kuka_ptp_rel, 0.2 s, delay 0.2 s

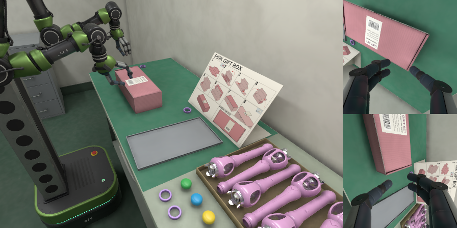R joints -6 -28 134 2 -103 9, 372 -195 203, 67 1 -74, 74 -6 67, 31, tips 0 -25 146, 12 24 147, -12 24 147. L joints -8 2 111 -20 -113 -73, 487 153 202, 20 -34 -92, -20 90 -38, 40, tips 0 29 145, 12 -28 147, -12 -28 147. Torso joints 708. Base. Camera 137 -1061 628, 39 71 -58, 87 -48 0

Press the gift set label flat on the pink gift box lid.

R: PTP_REL {A1 -0.05, A2 -0.04, A3 0.04, A4 -0.01, A5 0.02, A6 0.05}
R: GRIP(31.7)
L: PTP_REL {A1 0.02, A2 -0.04, A3 0.06, A4 0.01, A5 0.00, A6 -0.02}
L: GRIP(40.3)
